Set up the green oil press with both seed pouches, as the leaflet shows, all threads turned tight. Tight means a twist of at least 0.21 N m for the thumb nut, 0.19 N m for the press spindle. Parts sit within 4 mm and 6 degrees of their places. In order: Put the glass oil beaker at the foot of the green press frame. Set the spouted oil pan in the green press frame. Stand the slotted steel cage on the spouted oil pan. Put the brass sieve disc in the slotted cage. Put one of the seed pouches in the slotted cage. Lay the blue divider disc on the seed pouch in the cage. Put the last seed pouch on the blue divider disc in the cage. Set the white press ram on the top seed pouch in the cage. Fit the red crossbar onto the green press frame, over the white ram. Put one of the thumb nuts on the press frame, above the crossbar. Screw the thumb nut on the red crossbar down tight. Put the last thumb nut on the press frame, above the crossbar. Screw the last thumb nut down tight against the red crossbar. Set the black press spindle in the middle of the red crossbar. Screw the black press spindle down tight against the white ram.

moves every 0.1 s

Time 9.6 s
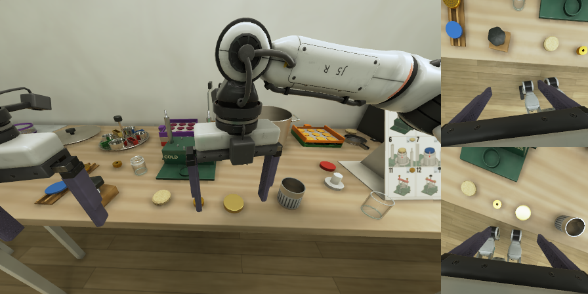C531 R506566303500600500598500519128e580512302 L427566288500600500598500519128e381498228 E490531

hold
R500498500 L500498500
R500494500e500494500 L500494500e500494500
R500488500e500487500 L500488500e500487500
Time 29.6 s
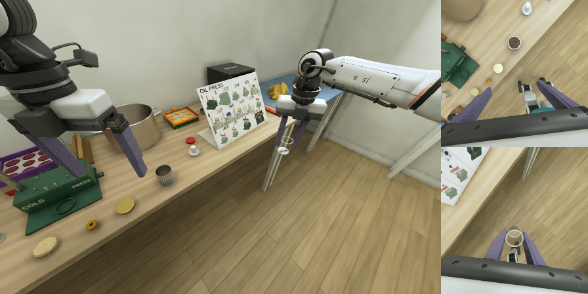C541 R560589354501600500595499469043e599526290 L440565300500600501600500501128e378523263 E500541

R502502501 L501501502 B538499464
R502501500 B546498457
L501500501 B553498450
B558497445
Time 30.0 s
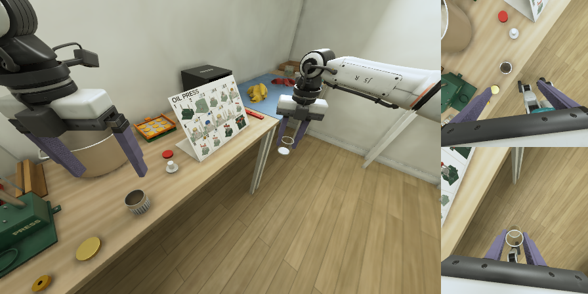C541 R560589354500600500595500469043e598526289 L440565300500600501600500501128e377523260 E500541

B562497441
B566496439
R501500500 B567496437
B567496437
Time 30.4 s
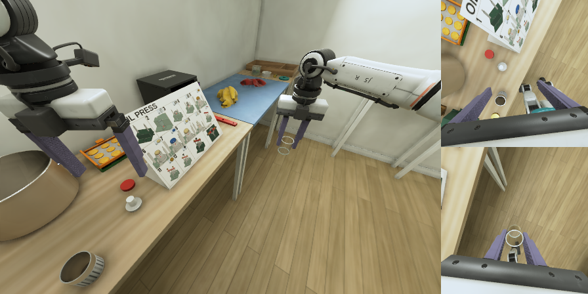C541 R560589353500600500595500469043e598526288 L440565300500600500600500501128e377523259 E500541

B565496438
B562496441
B558497445
B553498451
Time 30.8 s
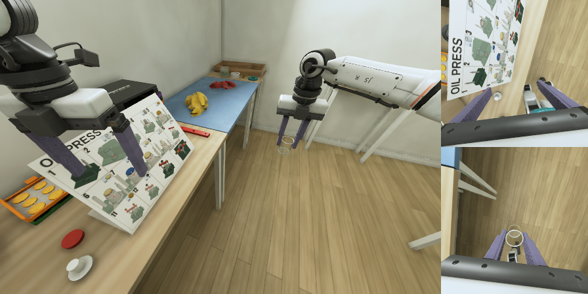C541 R560590353500600500595500469043e598526289 L440565300500600500600500501128e377523261 E500541

L500500499 B546498457
R499499499 B538498464
B529499472
R499499499 B520500481
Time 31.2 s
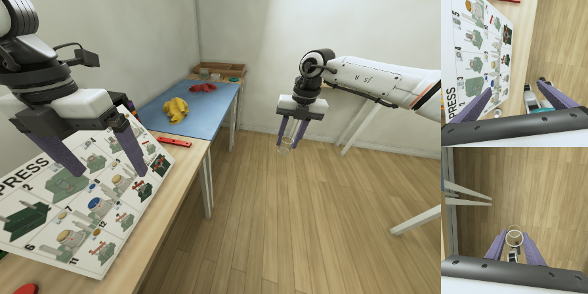C542 R560590353500600500595500469043e599526289 L440565300500600500600500501128e378523264 E500541

B510500490
R498499499 L498499498
L499499498
hold
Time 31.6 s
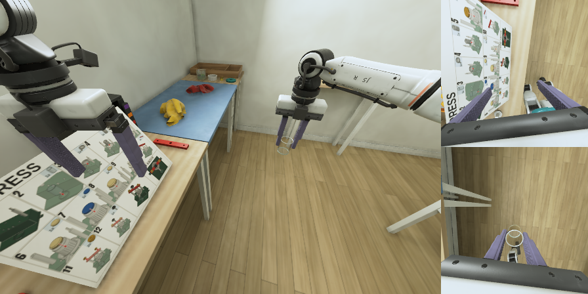C541 R560589354500600500595500469043e599526291 L440565300500600500600500501128e378523266 E500541

hold
R501500501
hold
hold
hold
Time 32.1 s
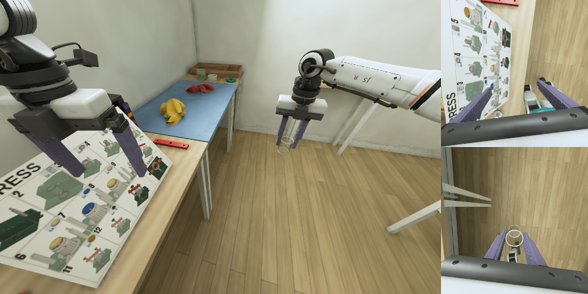C541 R560589354500600500595500469043e600526290 L440565300500600500600500501128e378523266 E500541

hold
L492497502500495500482e497496494
L484494504500490500500e494493488
L478492506500485500500e492495486
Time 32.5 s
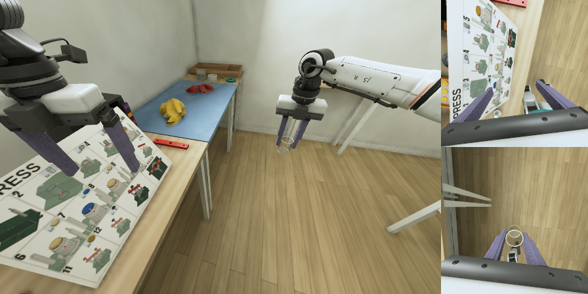C541 R560589354500600500595500469043e600526290 L435563301500600500599500511111e377521263 E500541

L474490507500482500500
L473490507500482500500
L472490507500482500500e494495486
L472489508500482500500e495494487
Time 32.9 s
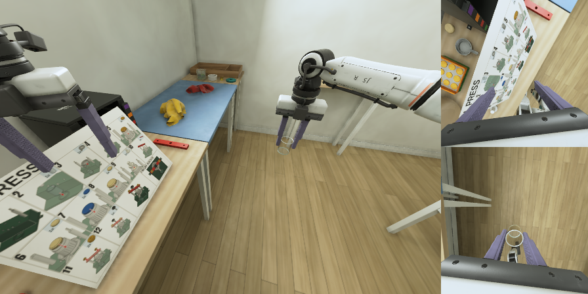C541 R560590354500600500595500469043e600526290 L423558304501600500592499539110e373521257 E500541

L473489507500482501500e496498491
L472491507500482501500e496498491
L472491508500481501500e497494490
L472492508500481500500e497496491
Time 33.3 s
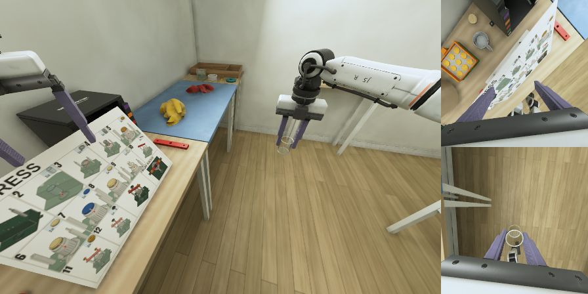C541 R560589354500600500595500469043e600526290 L412555307500600500580500560110e372519253 E500541

L472493508500482500500e497499492
L471495508500482501500e498498493
L470496508500482501500e498496492
L471497507501482501500e498497493
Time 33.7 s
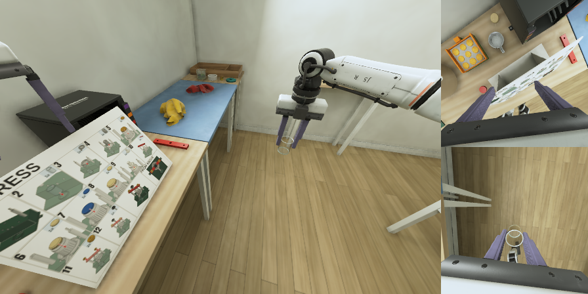C541 R560589354500600500595500469043e599526290 L398552311500600500557500582110e371518250 E500541

L471499507501482501500e498499495
L471500508500482500500e499500497
L471502508500482500500e500499500
L471503508500482501500
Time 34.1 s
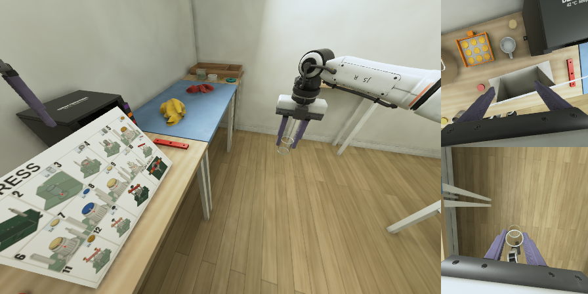C541 R560589354500600500595500469043e600526290 L385552314501600500532500595110e370517248 E500541

L471504508500481501500
L471507508500482500500
L471508508500482500500
L472509507500482501500
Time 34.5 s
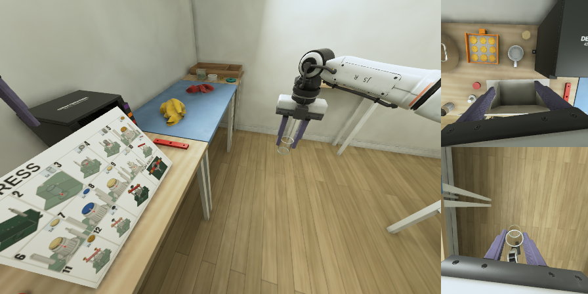C541 R560589354500600500595500469043e600526290 L373555317501600499507500600110e370518249 E500541

L473511507501482501500
L474513507501482501500
L474514507500481501500
L476517507500481501500
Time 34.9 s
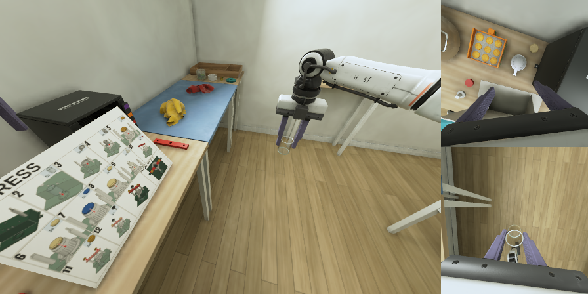C541 R560589354500600500595500469043e600526290 L360561320500600500475501597110e371520251 E500541

L478519507500482500500
L481519505500484500500
L484520504501486501500
L484526504501491501500
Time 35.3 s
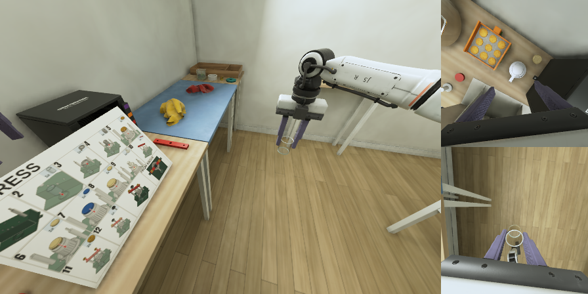C541 R560589354500600500595500469043e599526290 L352570322500600500453500588110e371522252 E500541

L484534504500496500500
L487543504
L490549503
L494547501
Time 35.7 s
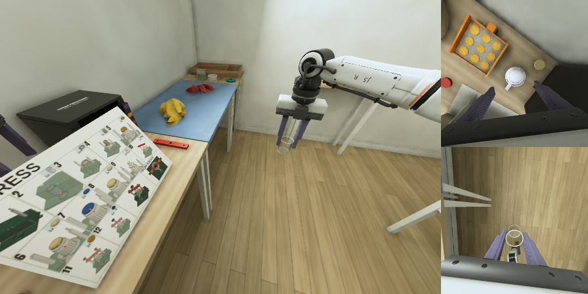C541 R560589354500600500595500469043e600526290 L347590324500600499451501587110e370528253 E500541

L499542501501500500500
L501536501
L500530500
L500523500
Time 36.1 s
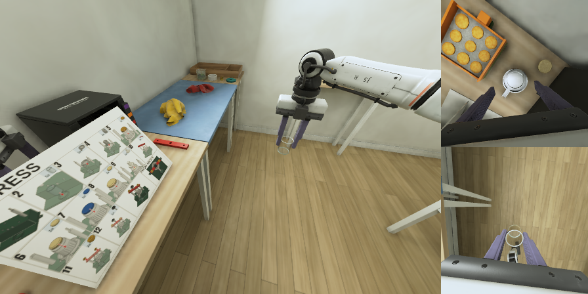C541 R560589354500600500595500469043e600526290 L347605324500600500451500587110e369533252 E500541

L500517500
L500509500
hold
hold
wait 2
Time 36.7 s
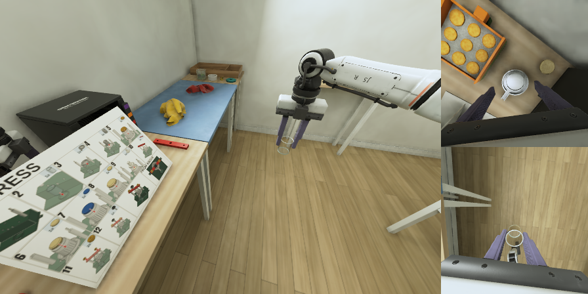C541 R560589354500600500595500469043e600526290 L347608324500600500451500587110e369534252 E500541

L500509501500495500500
L500518502500491500500
L500521502500492500500
L499520501500494500500e503501504
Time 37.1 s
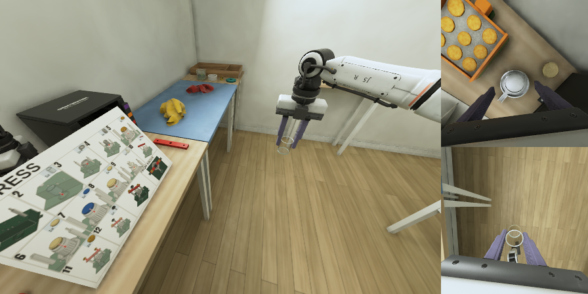C541 R560589354500600500595500469043e600526290 L347613324500600500444500583110e370536254 E500541

L500517500e501502503
L500513500e501503502
L500511500
L500508500
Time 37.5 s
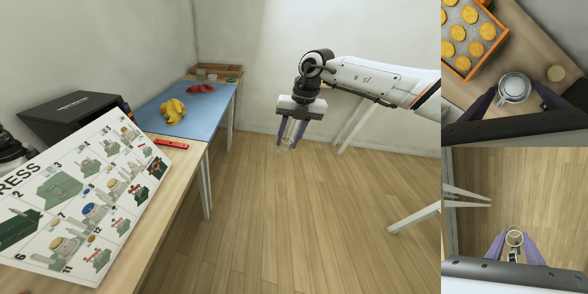C541 R560589354500600500595500469043e600526290 L347621324500600500441500581110e370537255 E500541

L500505500
hold
hold
L500499500500500500476
hold
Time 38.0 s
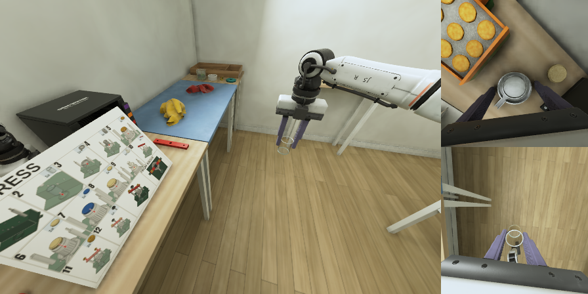C541 R560589354500600500595500469043e600526290 L347622325500600500441500581110e370537255 E500541

hold
hold
hold
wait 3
L500489500
